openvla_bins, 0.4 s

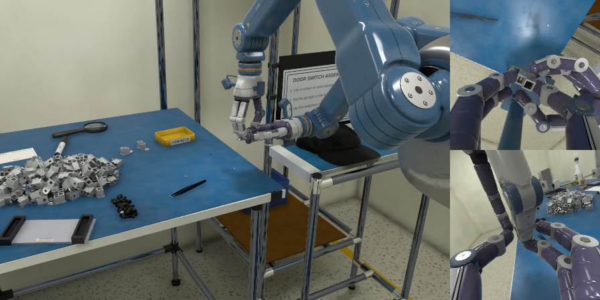R 67 -36 1172, -88 18 -43, -45 -6 89, 19, tips 0 -24 146, 12 21 147, -12 4 144. L 61 -47 1160, 0 95 31, 64 -24 73, 21, tips 0 17 145, 12 -17 147, -12 -25 146. Camera 564, 1 -92 -40

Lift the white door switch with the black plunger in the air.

128 128 128 128 128 128 40 128 128 128 128 128 128 128 128 128 128 129 128 128 128 128 13 128 128 128 128 128 128 128 128 128
